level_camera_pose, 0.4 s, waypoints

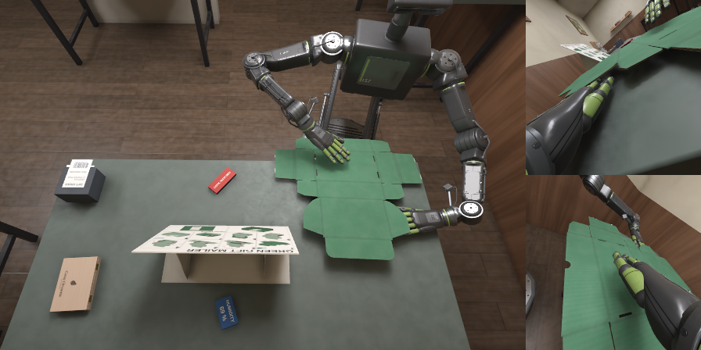R 261 979 621, 20 97 -11, 80 -22 -55, 31, tips 55 103 75, 27 145 96, 4 153 102, -17 141 102, -39 120 89. L 528 1026 327, -42 91 -2, 90 42 7, 29, tips 55 -104 75, 27 -143 97, 4 -153 102, -17 -145 98, -40 -123 85. Base. Camera 1763, 1 89 46, 100 -1 0
R565745405520597489580478445031t500500500i500500500m500500500r500500500l500500500 L632757332458591498590542507029t500500500i500500500m500500500r500500500l500500500 B500500500

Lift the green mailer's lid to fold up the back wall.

R567754399521597486578475443030i500501498m500500501r500504495l500502497 L632756332458591498590542507030l499499500
